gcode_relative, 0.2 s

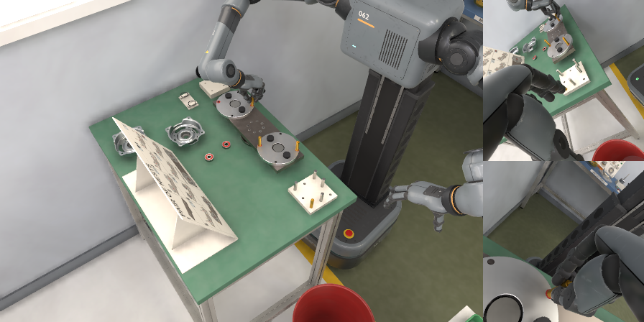R 350 -311 93, -7 2 -100, -98 21 7, 2, tips 16 36 123, 24 52 124, 6 57 124, -14 43 57. L 448 380 242, 0 0 -100, 0 100 0, 96, tips 17 13 122, 29 -106 123, 6 -107 125, -18 -107 121. Base. Camera 1109 502 1124, -41 -47 -78, -74 68 -3

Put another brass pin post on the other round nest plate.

T1 G91 G1 X0.0 Y0.0 Z0.0 A0.0 B0.0 C0.0 S4.9
T1 M100 (thumb) -0.1 -2.1 0.2
T1 M100 (index) 0.0 1.0 0.0
T1 M100 (middle) 0.0 1.9 0.1
